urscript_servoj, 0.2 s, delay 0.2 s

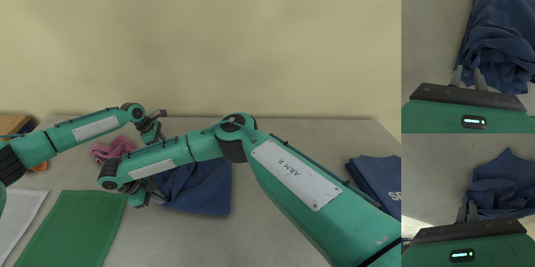R joints 78 -21 -113 72 87 -101 6, 416 144 842, 0 -53 -85, 100 0 0, 6. L joints 68 39 -83 83 96 -63 -53, 646 154 873, -1 -46 -89, -100 1 1, 29. Torso joints 683. Base. Head 0 46. Camera 137 2 1475, 69 0 -72, 0 -100 0
servoj([1.3552, -0.3618, -1.9753, 1.2531, 1.5237, -1.7572, 0.0981]) # right
rq_move(242) # right
servoj([1.1803, 0.6894, -1.4410, 1.4564, 1.6708, -1.1034, -0.9280]) # left
rq_move(188) # left
set_torso([0.683])
set_base([0.000, 0.000, 0.0000])
set_head([-0.0016, 0.7989])

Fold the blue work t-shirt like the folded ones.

servoj([1.3533, -0.3615, -1.9767, 1.2522, 1.5223, -1.7550, 0.0976]) # right
rq_move(244) # right
servoj([1.2901, 0.6616, -1.5063, 1.5109, 1.5930, -1.2056, -0.7775]) # left
rq_move(158) # left
set_torso([0.684])
set_base([0.000, 0.000, 0.0001])
